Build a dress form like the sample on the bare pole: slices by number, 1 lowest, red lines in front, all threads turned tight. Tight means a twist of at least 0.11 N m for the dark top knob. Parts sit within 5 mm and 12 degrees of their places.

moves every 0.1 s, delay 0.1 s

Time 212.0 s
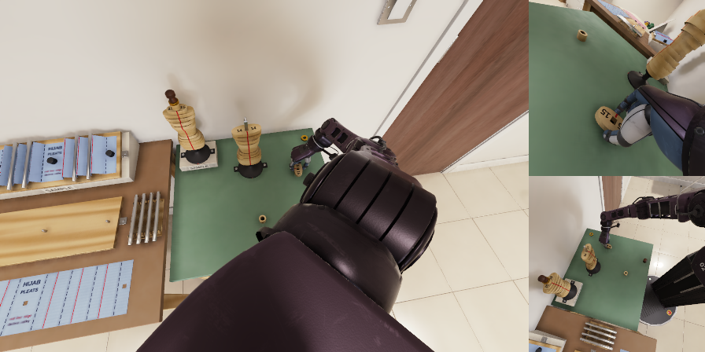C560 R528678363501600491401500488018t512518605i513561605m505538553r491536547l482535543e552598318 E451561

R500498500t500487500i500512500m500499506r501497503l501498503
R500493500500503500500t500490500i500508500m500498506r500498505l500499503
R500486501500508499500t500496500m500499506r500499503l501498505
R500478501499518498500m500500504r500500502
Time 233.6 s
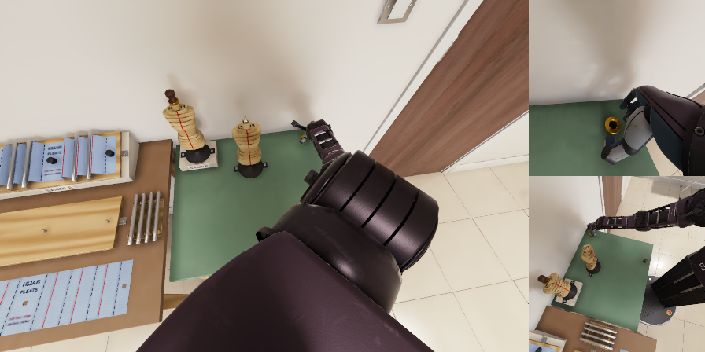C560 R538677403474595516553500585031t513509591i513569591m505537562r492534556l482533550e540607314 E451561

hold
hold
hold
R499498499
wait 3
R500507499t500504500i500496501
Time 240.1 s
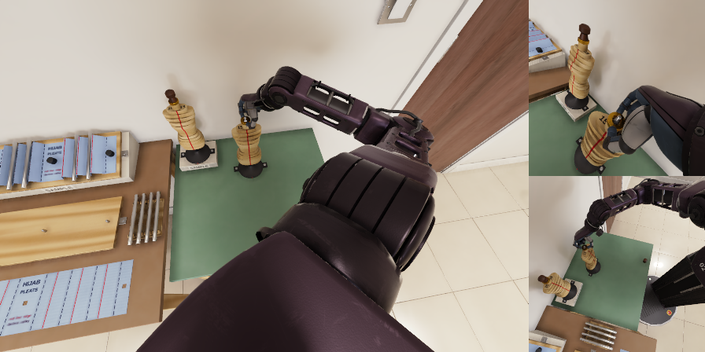C560 R481617367473595485453500588014t515520591i514556592m505538555r492535548l482535544e563585321 E451561

R499499500t501500500i500499500
Rt500498500i500502500
Rt500496500i500504500
R499499499t499491500i499512499m500499502r500500502l500500501
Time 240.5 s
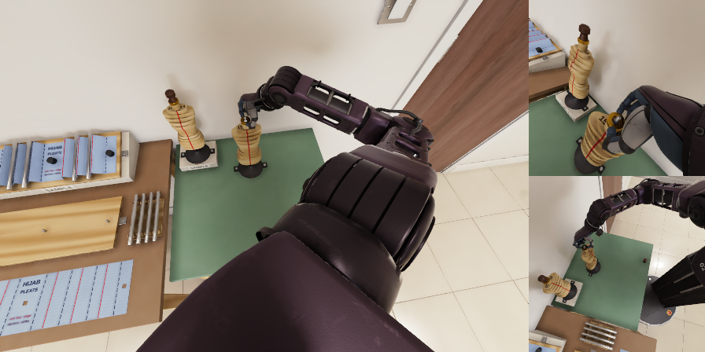C560 R480617367473595485453500588018t515518591i514558592m505538555r492535548l482535544e563585321 E451561

R500498499t497487501i498513499m500499504r500500503l500498502
R504494501t498493500i499509500m500499506r500499503l500499502
R510490504500499500500r500500503l501498503
R524491508500496499500t500502499m500500503
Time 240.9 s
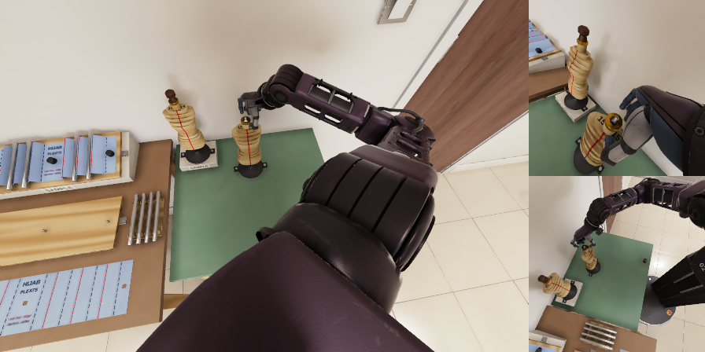C560 R482615368473595485453500588033t513508591i513570592m505536560r492535552l482533546e564583321 E451561

R538495509501493498500i500499500m500500502r500500502l501499502
R547504499502488497500r500500502
R548512484503484496500l500500501
R545520467504480495500r500500501l500500501
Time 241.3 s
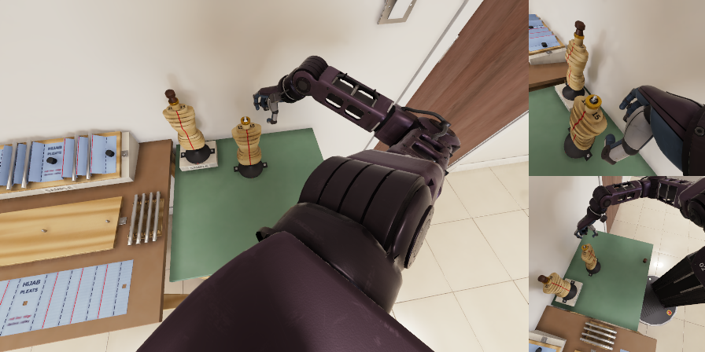C560 R498616367478596484441500581031t513509591i513569592m505536562r492535554l482532548e572582312 E451561

R539525455505478495500l500500501
R533530448505477495500r500499501l500500501
R528534445505477495500
R524537444504477496500e512507450
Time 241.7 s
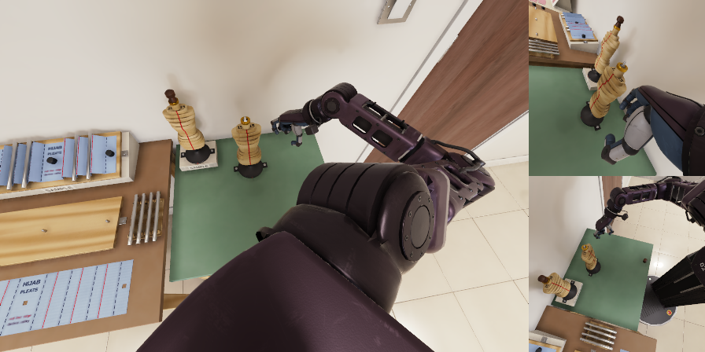C560 R512627349488598486420499560031t513509591i513569592m505536562r492534555l482532550e580585293 E451561

R520538445504477497500e505512449
R517540445504477497500e500515449
R515540445505477497500e496515450
R514540444505476498500e497507455
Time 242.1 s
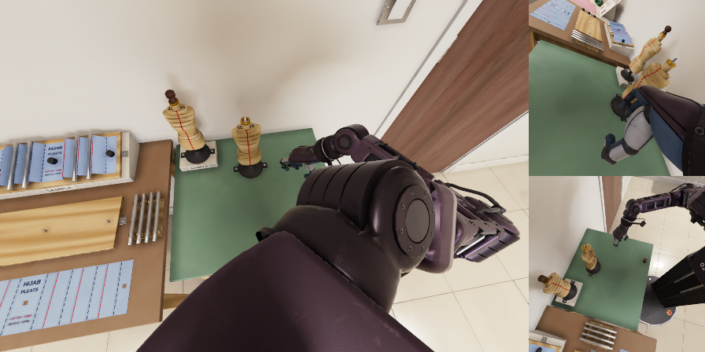C560 R520642329496599489406500534031t513509591i513569592m505536562r492534555l482532550e581590273 E451561

R513539444505476498500e495505457
R512540443504475499500e493504459
R510539444504475499500e493502465
R508537446504476500500
